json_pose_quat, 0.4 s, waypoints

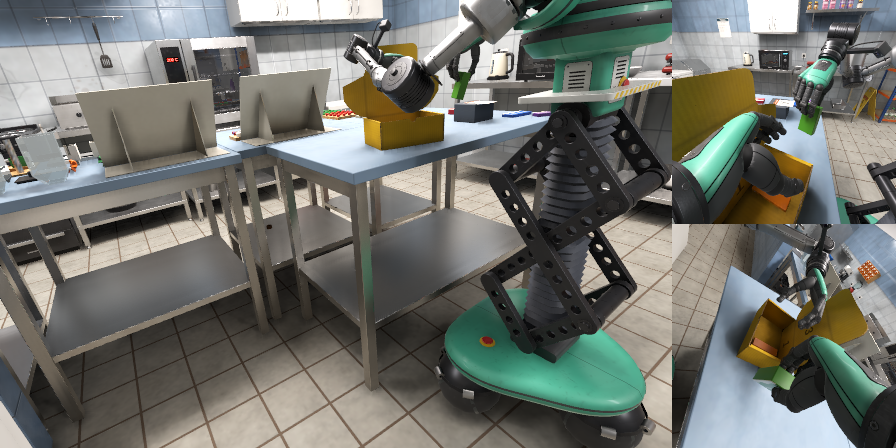R 386 -81 1054, 11 -1 -99, 50 87 5, 22, tips 14 26 124, 20 63 126, 5 63 124, -13 61 121, -28 60 110. L 441 85 1058, -51 -46 -73, -43 87 -24, 74, tips 15 -2 125, 22 -91 126, 4 -92 126, -13 -92 122, -28 -93 108. Base. Camera -406 992 1117, 77 -50 -40, -58 -81 -9
{"right": {"position": [0.386, -0.081, 1.054], "rotation": [0.056, 0.258, 0.964, 0.010], "gripper": 0.022, "thumb": [0.014, 0.026, 0.124], "index": [0.020, 0.063, 0.126], "middle": [0.005, 0.063, 0.124], "ring": [-0.013, 0.061, 0.121], "little": [-0.028, 0.060, 0.110]}, "left": {"position": [0.441, 0.085, 1.058], "rotation": [0.314, 0.171, -0.914, 0.191], "gripper": 0.074, "thumb": [0.015, -0.002, 0.125], "index": [0.022, -0.091, 0.126], "middle": [0.004, -0.092, 0.126], "ring": [-0.013, -0.092, 0.122], "little": [-0.028, -0.093, 0.108]}, "base": [0.000, 0.000, 0.000]}

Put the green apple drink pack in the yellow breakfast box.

{"right": {"position": [0.389, -0.032, 1.070], "rotation": [0.059, 0.252, 0.966, 0.027], "gripper": 0.008, "thumb": [0.014, 0.037, 0.122], "index": [0.020, 0.057, 0.124], "middle": [0.005, 0.059, 0.123], "ring": [-0.012, 0.059, 0.121]}, "left": {"position": [0.433, 0.083, 1.074], "rotation": [0.436, 0.321, -0.798, 0.265], "gripper": 0.075, "index": [0.022, -0.092, 0.126], "middle": [0.004, -0.092, 0.125], "ring": [-0.013, -0.091, 0.122], "little": [-0.027, -0.094, 0.108]}}
